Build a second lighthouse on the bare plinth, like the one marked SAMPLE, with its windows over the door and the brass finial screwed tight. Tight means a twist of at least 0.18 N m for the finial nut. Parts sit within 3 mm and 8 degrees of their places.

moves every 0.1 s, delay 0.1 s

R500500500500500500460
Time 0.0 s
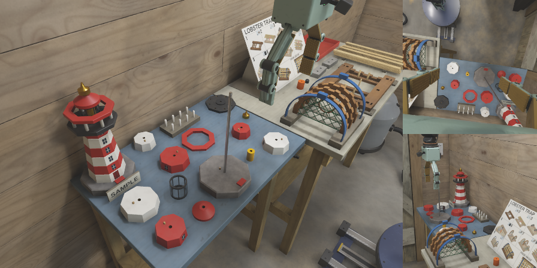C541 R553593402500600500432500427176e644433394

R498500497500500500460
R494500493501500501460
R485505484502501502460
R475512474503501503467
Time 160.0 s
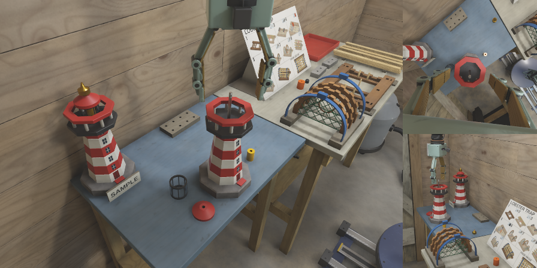C541 R518592395500600500600500505124e623452390

hold
hold
R502496505500500500460
R505492511499501500460
R511491525499503500460
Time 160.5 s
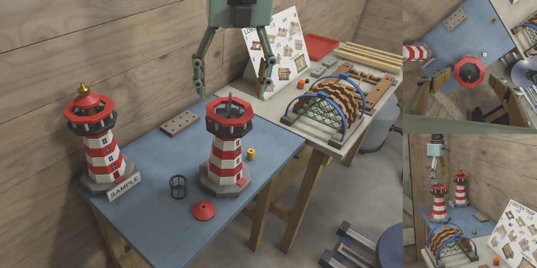C541 R519591396500600500600500505118e623452391

R517495537498504500460
R521501545497504500460
R522509546497505500460
R521522538497506499471
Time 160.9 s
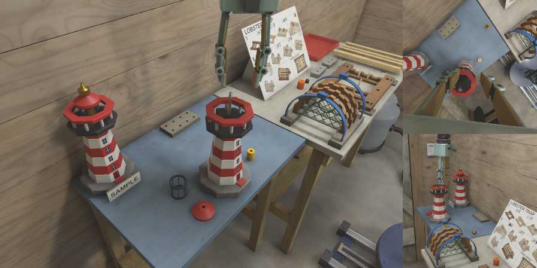C541 R526590411499600497600501499061e628448399

R520535529497506499500
R518546516497506500500
R515550506498506500500
R512552498498505500500
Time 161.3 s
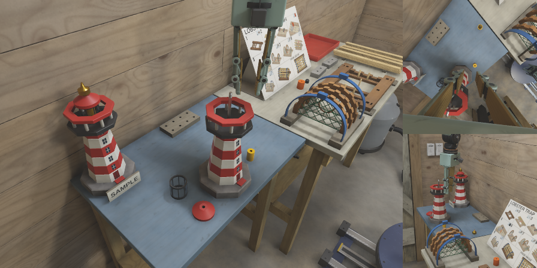C541 R534605421499600492600500490040e628449408

R509552494498504500500
R508551492498504501500
R508550491498505501500
R507547492498504501500
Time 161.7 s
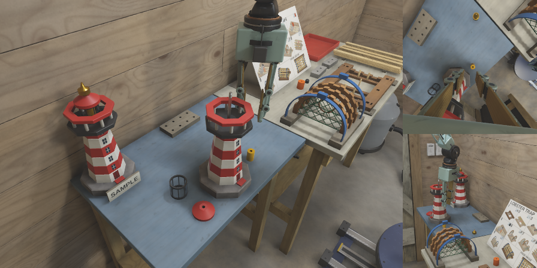C541 R538626419499599489599500484040e621457411

R506543494498503501500
R506537495499503501500
R504531496
R502524498500501501500
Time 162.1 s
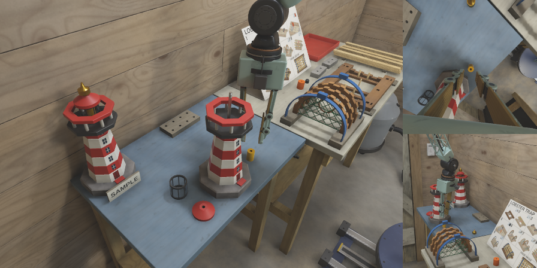C541 R540643416498599487598499479040e614466412

R501517499
R501509500
hold
hold
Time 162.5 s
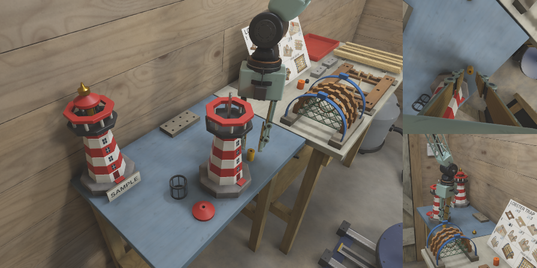C541 R541650416497599487598500479040e611470413

hold
hold
R500508500
R500516500
R500520500
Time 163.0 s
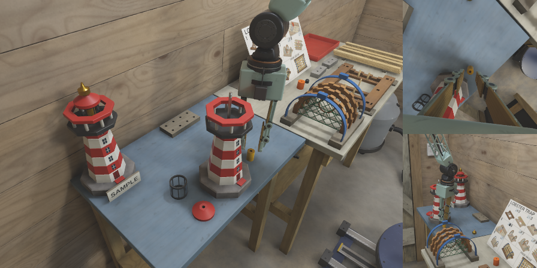C541 R541650416497599487598500479040e611471413

R500517500
R500510500
hold
hold
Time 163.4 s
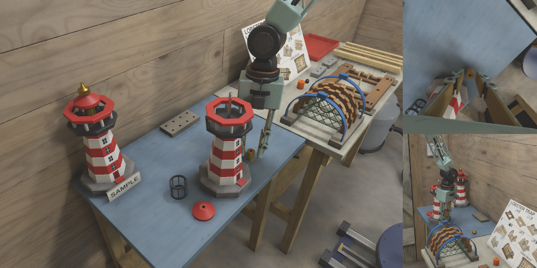C541 R541657416497599487598500479040e608476414

hold
R500500500500501500460
hold
hold
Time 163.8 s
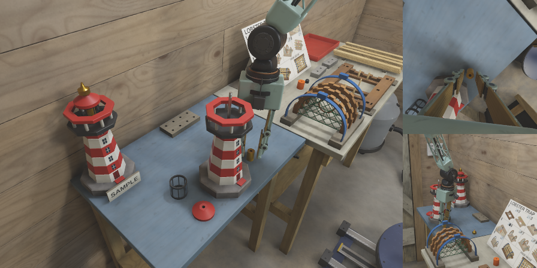C541 R541657416497599487598500479039e608476413

hold
hold
hold
R500499500
R500492500
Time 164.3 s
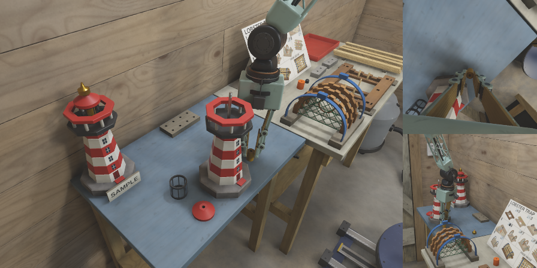C541 R541657416497599487598500478022e608475413

R500483500
R499468501
R498456501499501500500
R495447501499503499500
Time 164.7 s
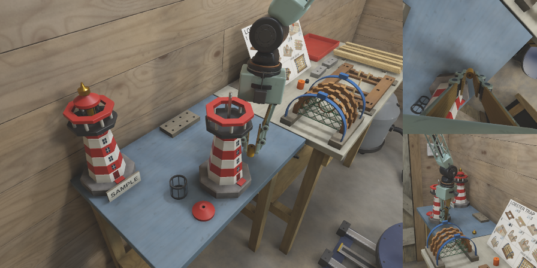C541 R540650416496599487598501478022e611471413

R492446502500506499500
R488447503500508498500
R487446503500508499500
R486446504499509499500
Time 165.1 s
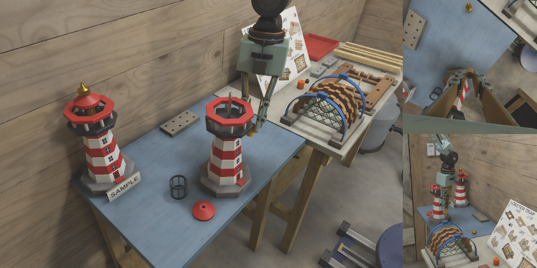C541 R537628417495599487595501470022e620458411

R486447503500509499500
R485447502500510499500
R484447498500510500500
R484447494500510500500
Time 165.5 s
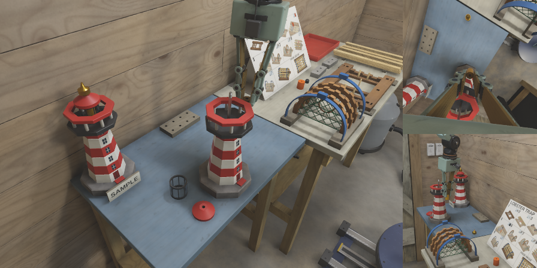C541 R532606418494599488591500458022e628450409

R484449488500510500500
R483453480500511499500
R483459471499511499500
R484467463499510500500
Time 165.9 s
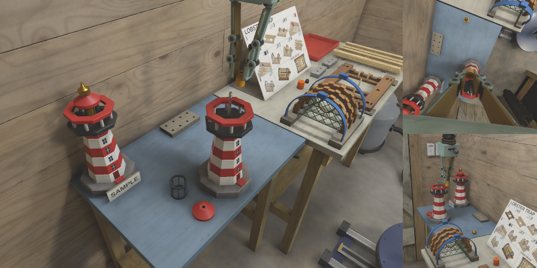C541 R525585414492599489583500445022e633443405

R486475460500508500500
R488487464500507500500
R489496471499506500500
R494503483
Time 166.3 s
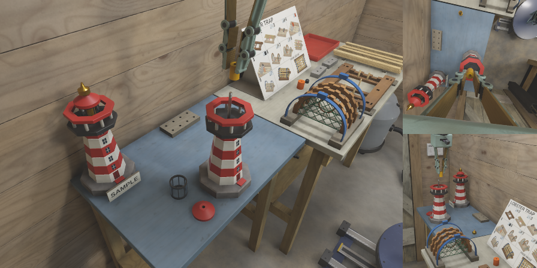C541 R519574399492599491576500435022e634442396

R497507493
hold
hold
hold
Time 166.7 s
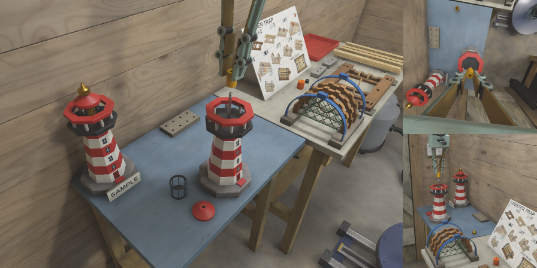C541 R518576395491599490574500433022e632443394

hold
hold
R501508499
R501515499
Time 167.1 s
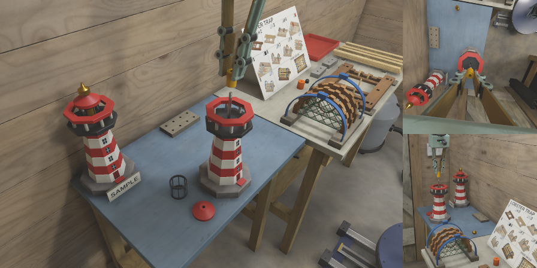C541 R518576395491599490574500433022e632443395

R500516500
R499509501
R500503501
hold
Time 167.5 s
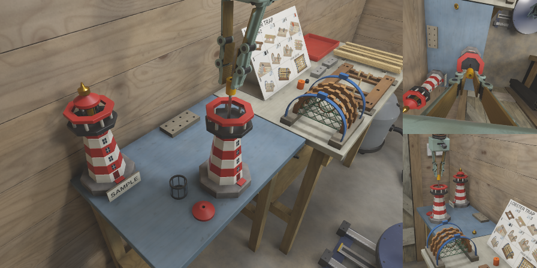C541 R518581395491599489574499433022e631445395

hold
hold
R500508499
R500518500
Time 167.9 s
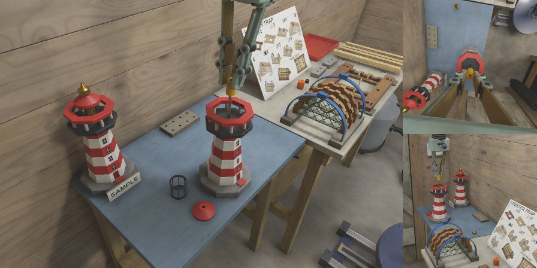C541 R518581395491599490574500433022e631444395

R499530500
R500535500
R500533500
R500526500
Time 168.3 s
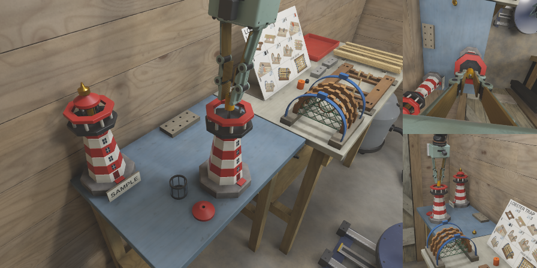C541 R518594395492599489574499433022e627449395

R500518500
R501511500
R501505500
R500501500
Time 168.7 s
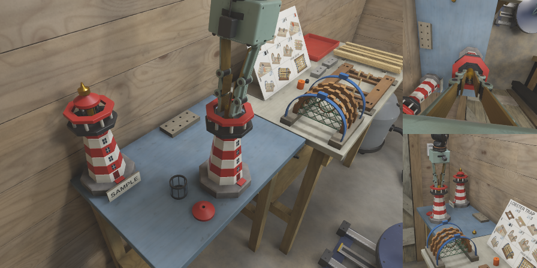C541 R518600395491599489574499433022e624452395

hold
hold
R500500500500500500512
hold
